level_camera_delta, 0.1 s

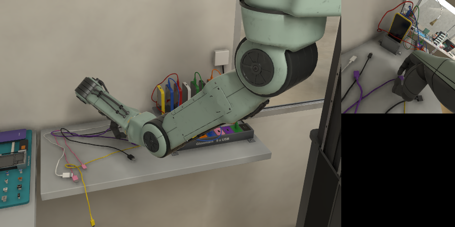R -156 742 1209, -3 99 12, 96 -1 29, 3, tips 22 40 129, 24 72 130, 8 52 86, -13 49 76. Camera 1612, 0 47 88, 100 1 0

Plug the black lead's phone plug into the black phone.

R495487507501480500504t500497500i500502500m499500504r500500503
